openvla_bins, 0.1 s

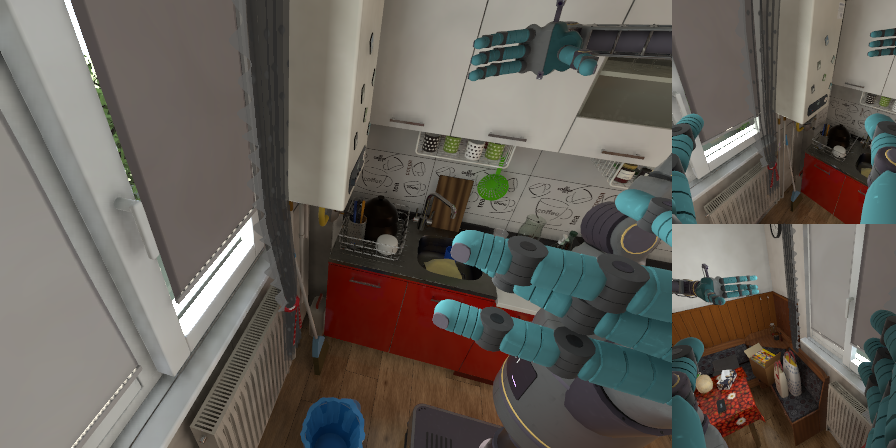R 449 -375 776, -64 49 -59, -76 -34 55, 202, tips 0 -119 232, 37 116 235, 0 116 235, -37 116 235. L 242 5 339, -42 -51 75, 91 -21 36, 202, tips 0 120 232, 37 -164 207, 0 -117 234, -37 -164 207. Camera 2013, 6 -80 -60

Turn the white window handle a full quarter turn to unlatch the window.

128 128 128 128 128 128 255 128 128 128 128 128 128 128 128 128 128 128 128 127 128 128 128 128 128 255 128 128 128 128 128 128 128 129 128 128 128 128
